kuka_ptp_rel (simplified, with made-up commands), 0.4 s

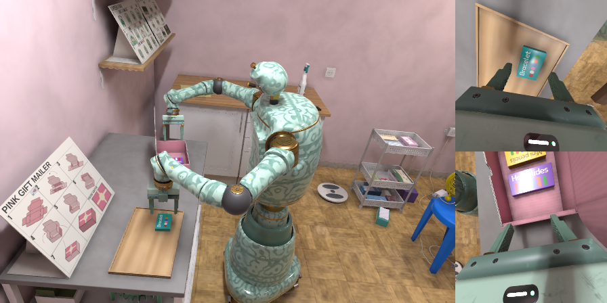R joints 98 53 -94 91 137 -86 -41, 526 -233 83, -6 43 -90, 99 14 0, 76. L joints 90 55 -81 97 121 -111 -10, 518 310 74, 0 0 -100, -100 -3 0, 76. Torso joints 271. Base. Camera 420 1192 877, -11 -85 -51, -99 7 10

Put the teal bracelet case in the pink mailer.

R: GRIP(76.3)
L: PTP_REL {A1 -0.69, A2 0.27, A3 0.21, A4 -0.34, A5 -0.86, A6 0.45, A7 -2.30}
